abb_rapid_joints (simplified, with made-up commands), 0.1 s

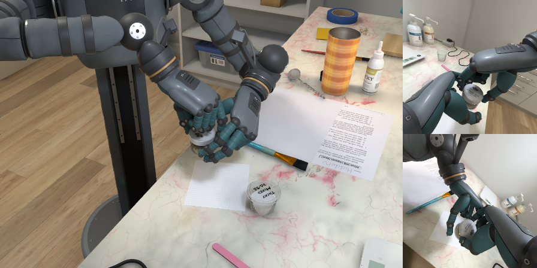R joints 98 17 -93 107 73 -57 43, 398 105 129, 0 0 -100, 59 81 0, 26, tips 22 23 124, 14 82 124, 6 45 63, -10 43 56, -22 42 51. L joints 5 34 6 124 74 -73 36, 399 111 109, -9 -79 -60, -99 11 0, 70, tips 15 -5 124, 23 -89 125, 6 -89 125, -10 -41 65, -21 -39 59. Torso joints 618. Camera 1021 -64 594, -78 21 -59, 28 96 -2
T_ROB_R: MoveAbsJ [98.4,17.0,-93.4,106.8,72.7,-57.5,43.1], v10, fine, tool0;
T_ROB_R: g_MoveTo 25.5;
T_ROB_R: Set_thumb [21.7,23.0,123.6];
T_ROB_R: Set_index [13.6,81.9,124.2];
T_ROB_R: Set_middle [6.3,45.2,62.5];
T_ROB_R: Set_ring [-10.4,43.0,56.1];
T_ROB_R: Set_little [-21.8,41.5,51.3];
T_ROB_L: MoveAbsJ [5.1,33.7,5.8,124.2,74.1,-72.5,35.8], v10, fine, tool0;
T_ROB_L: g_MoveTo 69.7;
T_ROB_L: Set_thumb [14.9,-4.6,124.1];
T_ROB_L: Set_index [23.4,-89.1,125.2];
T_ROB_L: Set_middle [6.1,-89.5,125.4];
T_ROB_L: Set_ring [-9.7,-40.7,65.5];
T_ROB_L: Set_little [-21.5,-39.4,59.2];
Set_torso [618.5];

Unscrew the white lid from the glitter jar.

T_ROB_R: g_MoveTo 11.2;
T_ROB_R: Set_thumb [18.4,55.2,112.5];
T_ROB_R: Set_index [20.6,35.9,110.3];
T_ROB_R: Set_middle [6.3,45.2,62.4];
T_ROB_R: Set_ring [-10.5,43.3,56.0];
T_ROB_R: Set_little [-21.3,41.6,52.1];
T_ROB_L: MoveAbsJ [5.0,34.0,6.3,123.5,74.9,-72.5,35.1], v30, fine, tool0;
T_ROB_L: g_MoveTo 47.3;
T_ROB_L: Set_thumb [14.9,-17.6,124.1];
T_ROB_L: Set_index [23.4,-76.1,125.2];
T_ROB_L: Set_middle [6.1,-77.5,125.4];
T_ROB_L: Set_ring [-9.7,-40.6,65.5];
T_ROB_L: Set_little [-20.7,-39.5,59.4];
